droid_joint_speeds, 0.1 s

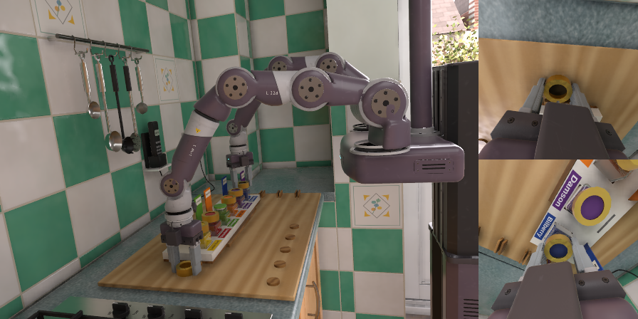R joints 5 47 25 69 0 39 -140, 535 -229 103, 0 0 -100, 72 70 0, 51. L joints 13 74 -3 77 0 32 71, 537 299 26, 0 0 -100, 99 -12 0, 51. Torso joints 884. Base. Camera 122 1064 443, 30 -94 -18, -95 -29 -10

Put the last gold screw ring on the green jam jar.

[-0.02, 0.02, -0.01, -0.02, -0.08, 0.03, 2.24, 0.56, 0.00, -0.12, 0.01, 0.09, 0.00, 0.02, 0.00, 0.56, 0.000, 0.000, 0.000, 0.00]
